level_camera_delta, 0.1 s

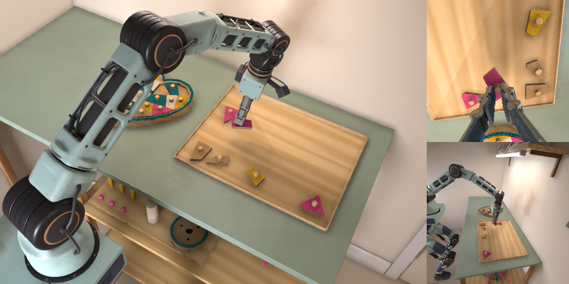R 114 867 858, -16 99 6, -38 0 -92, 13. Base. Camera 974, 3 75 66, 100 -4 0

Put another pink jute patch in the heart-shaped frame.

R447500538501512501487 B500500500
